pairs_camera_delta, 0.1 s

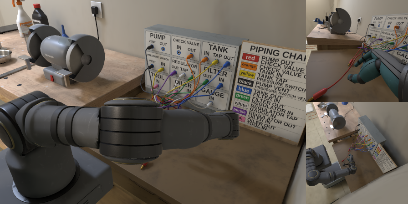R 41 91 754, -61 60 51, -8 -69 72, 16, tips 13 19 105, 12 60 105, 6 36 62. Base. Camera 550, -1 -86 -51

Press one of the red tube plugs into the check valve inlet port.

position x=-10 y=+21 z=+5 rotation rx=-5.3 ry=-18.7 rz=-7.6 grip=-1 thumb thumb_x=+0 thumb_y=+0 thumb_z=+0 index index_x=+0 index_y=+0 index_z=+0 middle middle_x=+0 middle_y=+0 middle_z=+0 | base forward=+0 left=+0 turn_left=+0.0
